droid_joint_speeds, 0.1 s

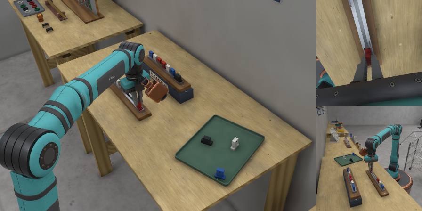R joints -18 8 92 0 80 125, 709 215 944, 0 0 -100, 96 -29 0, 11. Base. Camera -1 -618 1827, 54 54 -64, 66 -75 -8

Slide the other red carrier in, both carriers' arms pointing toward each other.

[-0.06, 0.04, -0.06, 0.00, 0.02, 0.06, 1.00, 0.000, 0.000, 0.00]
